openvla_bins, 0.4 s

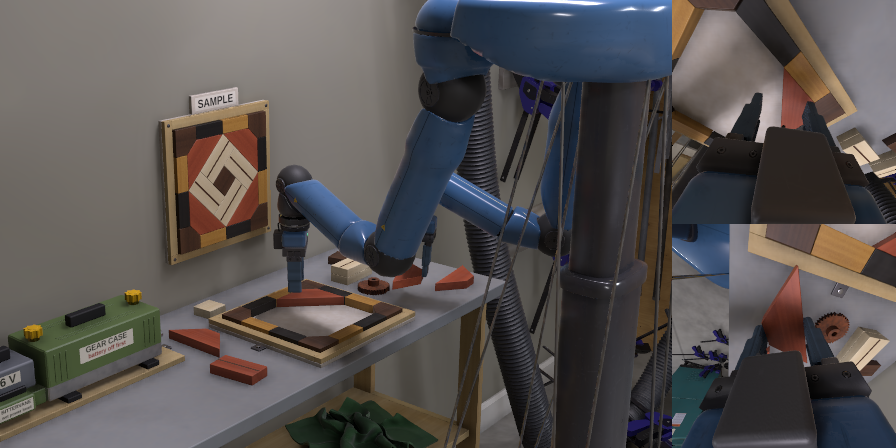R 166 98 2256, -5 95 32, -97 -11 20, 54. L -87 124 2217, 0 95 32, 4 -32 95, 59. Base. Camera 852, 0 -95 -30

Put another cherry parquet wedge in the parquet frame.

77 144 81 127 98 113 120 75 143 78 125 170 142 182 128 128 128
